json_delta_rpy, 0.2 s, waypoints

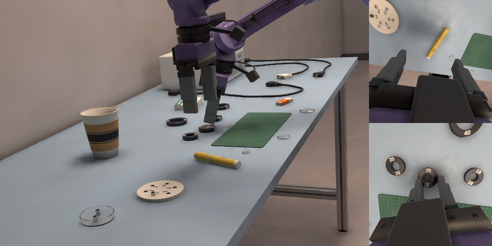R 632 -10 36, 27 8 -96, 29 -96 0, 32. L 538 253 145, 0 0 -100, 0 -100 0, 94. Camera 122 1191 380, 42 -87 -26, -91 -41 -10

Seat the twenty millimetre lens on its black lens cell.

{"right": {"position": {"x": -30.9, "y": -18.8, "z": 0.0}, "rotation": {"roll": 0.9, "pitch": -2.8, "yaw": 2.7}}, "left": {"position": {"x": -0.5, "y": -0.3, "z": 0.5}, "rotation": {"roll": 0.1, "pitch": -0.1, "yaw": 0.0}}}
